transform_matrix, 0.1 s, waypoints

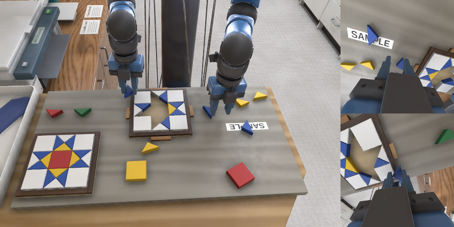R 373 -172 76, 1 -1 -100, -8 -100 1, 26. L 449 109 69, -1 0 -100, 15 -99 0, 37. Base. Camera 957 -54 669, -63 1 -77, 0 100 2
right matrix: 0.997 -0.077 0.009 0.373 -0.077 -0.997 -0.012 -0.172 0.010 0.012 -1.000 0.076; gripper: 0.026
left matrix: 0.989 0.151 -0.009 0.449 0.151 -0.989 -0.002 0.109 -0.009 0.001 -1.000 0.069; gripper: 0.037
base: 0.000 0.000 0.000

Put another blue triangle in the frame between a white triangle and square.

right matrix: 1.000 -0.020 0.008 0.372 -0.020 -1.000 -0.003 -0.107 0.008 0.003 -1.000 0.072; gripper: 0.023
left matrix: 0.986 0.168 -0.007 0.479 0.168 -0.986 0.006 0.175 -0.006 -0.007 -1.000 0.064
